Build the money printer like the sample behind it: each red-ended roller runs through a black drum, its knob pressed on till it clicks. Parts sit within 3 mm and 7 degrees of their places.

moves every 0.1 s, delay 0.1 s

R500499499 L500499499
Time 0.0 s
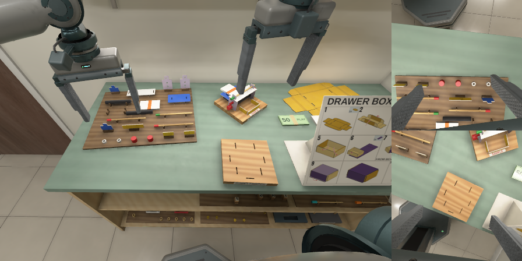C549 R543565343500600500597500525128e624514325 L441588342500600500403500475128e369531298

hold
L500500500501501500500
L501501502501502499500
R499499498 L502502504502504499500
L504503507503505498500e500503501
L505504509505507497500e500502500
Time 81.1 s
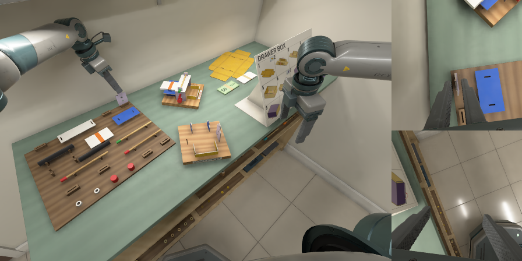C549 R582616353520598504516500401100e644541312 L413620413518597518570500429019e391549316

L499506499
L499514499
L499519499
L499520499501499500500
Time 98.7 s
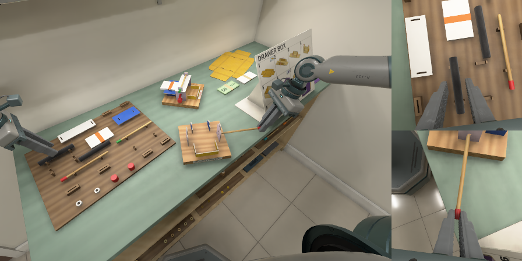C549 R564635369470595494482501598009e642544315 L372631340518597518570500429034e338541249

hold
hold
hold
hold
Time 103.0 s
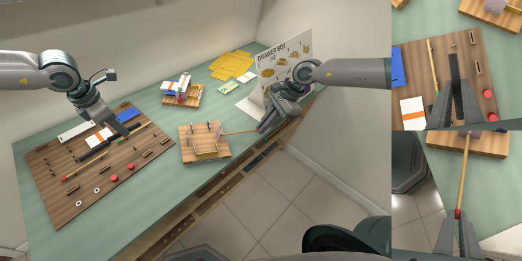C549 R564637369470595494482500598009e642544316 L441616350519597517566500425016e361527288

L571486508501502500500
L571488508501503500500e555489541
L571490508e557492539
L571493508500502499500e558494536
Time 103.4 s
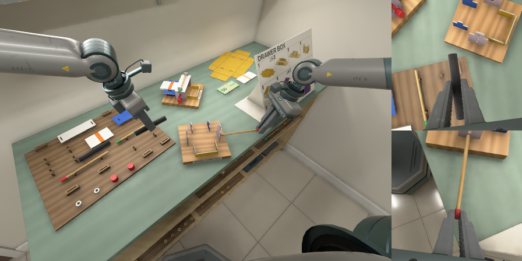C549 R564637369470595494482500598009e641544316 L464612353519597517564500423016e376522302

L571496508500502499500e560498534
L571499508500502499500
L570503508501502499500
L567506507501502499500
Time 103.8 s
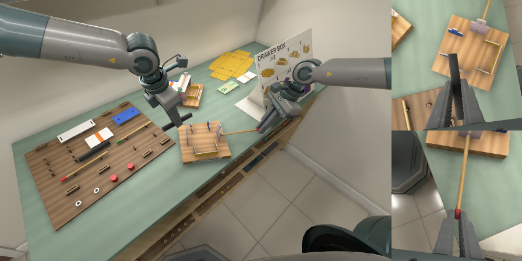C549 R564636369470595494482500598009e641544316 L486611356520597516562500422016e395520313

L556512506501502499500
L543517504
L526520502
L513520500
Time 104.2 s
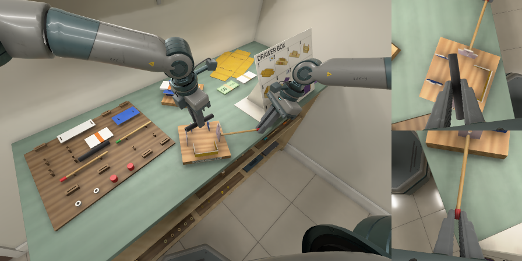C549 R563636369469595494482500598009e641544316 L504615359521597516561500420016e412524320

L504514499
L501508499
hold
hold
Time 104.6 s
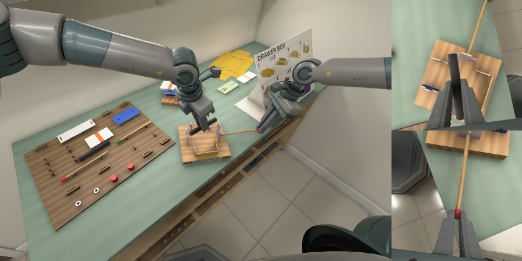C549 R563636369470595494482500598009e641544316 L506620359521596516560500420016e415527322

L499499499
hold
hold
hold
L498498499
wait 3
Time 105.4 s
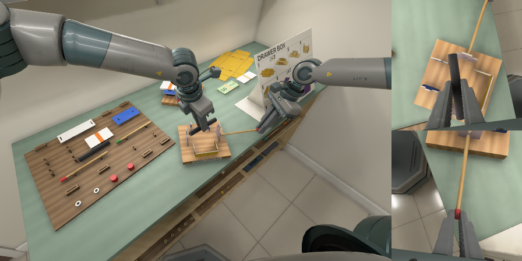C549 R563636369469595494482500598009e641544316 L506620359521596516560500420016e415527322

R497498499 L499505499500501500500
R496498500 L500512499500503500500
L500518499500505500500e504513504
R497499500 L500519499500509500500
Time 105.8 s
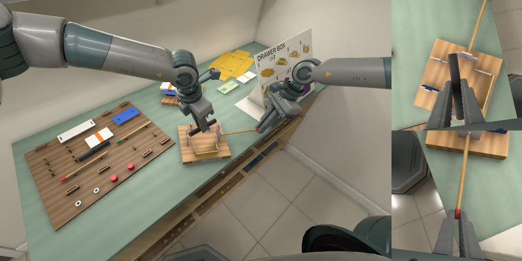C549 R563636369470595494482500598009e641544316 L506622359521596515559500419016e415528323

L499517499501514500500
L499514499501520500500
L499511499501524500500
L499510499500526500500
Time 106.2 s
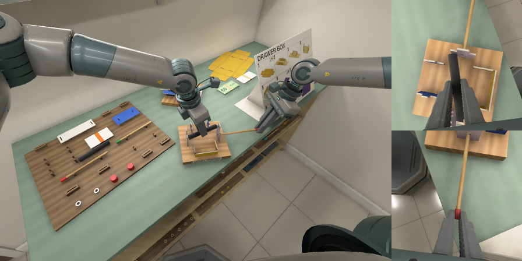C549 R562637369469595494482500598009e640544317 L506628359523596512546500411016e415533323

L500511499500524500500
L500511499500520500500
L499513499500513500500
L499514498
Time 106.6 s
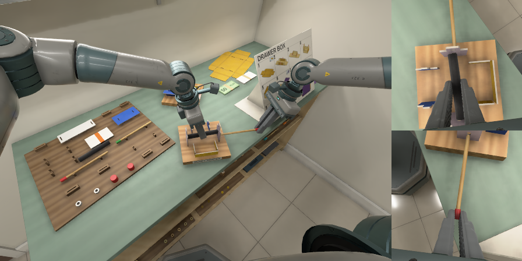C549 R562637369470595494482500598009e641544317 L506632359526596506522500402016e414539324

L499511498
hold
hold
hold
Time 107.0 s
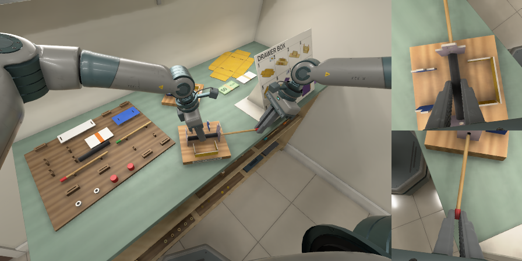C549 R562636369470595494482500598009e641544317 L506635359526597505518500402016e414543324

hold
R498499499
R496499498
R495498498
R494498497
R493498498501501500500
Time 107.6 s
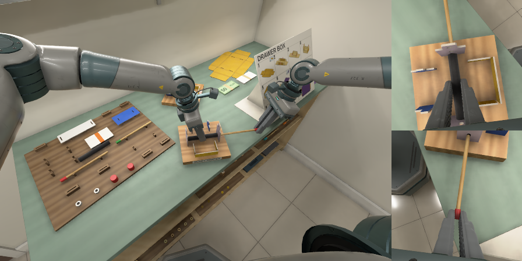C549 R561636369470595494482500598009e640544317 L506635359526597505518500402016e414543324

R493499498
R494499498
R496499498500500500500
hold
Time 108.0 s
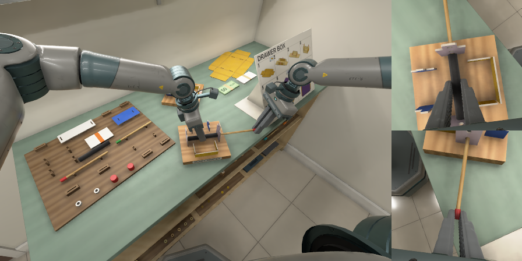C549 R560636369469595495483500599009e640544318 L506635359526597505518500402016e414543324

hold
hold
hold
R491499497
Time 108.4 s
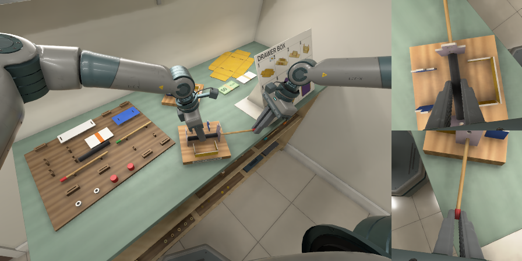C549 R559636369469595495483500598009e640544318 L506635359526597505518500402016e414543324

R483499496
R472499494
R466498493
R461498492
